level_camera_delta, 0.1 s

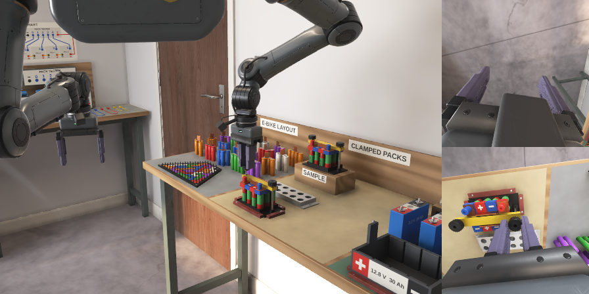R 73 400 1230, 0 100 0, -62 1 78, 25. L -394 339 1114, 0 100 0, 98 0 18, 94. Base. Camera 523, -1 27 96, 100 2 0

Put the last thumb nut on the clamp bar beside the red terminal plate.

R499503500500500500490 L500500500
